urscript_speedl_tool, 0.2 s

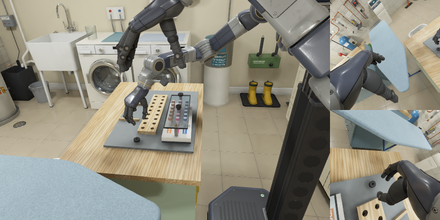R -137 508 802, 1 100 0, -79 1 -61, 38, tips 15 20 124, 24 73 126, 6 73 125, -10 40 66, -21 39 59. L -31 156 464, 0 100 0, 99 0 -15, 96, tips 15 12 123, 21 -106 124, 4 -106 125, -13 -107 122, -28 -104 102. Base. Camera 627, -2 50 86, 100 5 0

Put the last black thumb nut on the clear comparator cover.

speedl(in_tool([0.016, 0.078, 0.132, -0.01, -0.03, -0.67]), a=5) # right
rq_move(153) # right
set_thumb([0.000, 0.000, 0.000]) # right
set_index([0.000, 0.000, 0.000]) # right
set_middle([0.000, 0.000, 0.000]) # right
set_ring([0.000, 0.000, 0.000]) # right
set_little([0.000, 0.000, 0.000]) # right
speedl(in_tool([0.000, 0.000, 0.000, 0.00, 0.00, 0.00]), a=5) # left
rq_move(0) # left
set_thumb([0.000, 0.000, 0.000]) # left
set_index([0.000, 0.000, 0.000]) # left
set_middle([0.000, 0.000, 0.000]) # left
set_ring([0.000, 0.000, 0.000]) # left
set_little([0.000, 0.000, 0.000]) # left
set_base([0.000, 0.000, 0.00])
